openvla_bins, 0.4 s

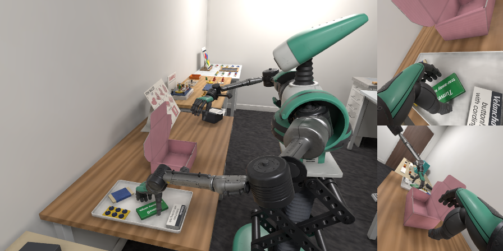R 68 -53 1284, -33 94 -11, -46 -26 -85, 73, tips 15 3 125, 21 90 126, 4 91 126, -12 91 122, -28 93 108. L -133 298 886, -1 92 40, 54 34 -77, 74, tips 15 -2 125, 21 -91 125, 4 -91 126, -13 -92 122, -27 -93 108. Base. Camera 1437, 1 -92 -40

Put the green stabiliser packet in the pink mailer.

128 128 128 128 128 128 194 128 128 128 128 128 128 128 128 128 128 128 128 128 128 128 128 132 130 128 128 128 196 128 128 128 128 128 128 128 128 128 128 128 128 128 128 128 128 128 128
